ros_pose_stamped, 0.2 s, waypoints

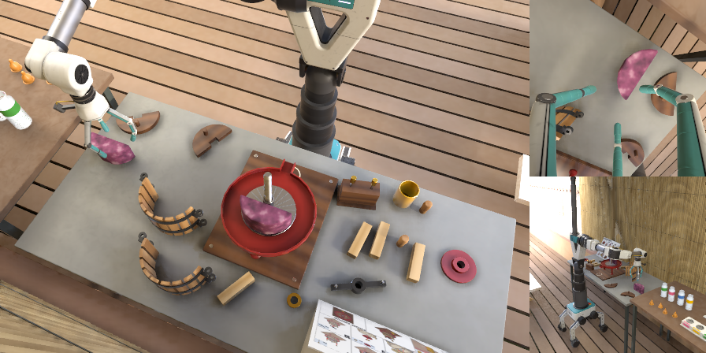R 399 -542 137, 0 1 -100, -100 5 0, 95, tips 0 -54 199, 47 27 200, -46 26 200. Base. Camera 855 126 1091, -45 -18 -88, -33 94 -2
pose: {position: {x: 0.3990, y: -0.5418, z: 0.1366}, orientation: {x: -0.688, y: 0.726, z: 0.002, w: 0.003}}
gripper: {position: 0.0946}
thumb: {thumb_x: 0.0000, thumb_y: -0.0537, thumb_z: 0.1995}
index: {index_x: 0.0467, index_y: 0.0270, index_z: 0.1996}
middle: {middle_x: -0.0464, middle_y: 0.0265, middle_z: 0.1996}
base: {forward: 0.0000, left: 0.0000, turn_left: 0.000}

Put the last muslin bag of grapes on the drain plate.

pose: {position: {x: 0.3797, y: -0.5975, z: 0.1170}, orientation: {x: -0.688, y: 0.726, z: -0.001, w: 0.001}}
thumb: {thumb_x: 0.0000, thumb_y: -0.0539, thumb_z: 0.1995}
index: {index_x: 0.0470, index_y: 0.0272, index_z: 0.1996}
middle: {middle_x: -0.0467, middle_y: 0.0266, middle_z: 0.1996}
base: {forward: 0.0000, left: -0.0002, turn_left: 0.000}
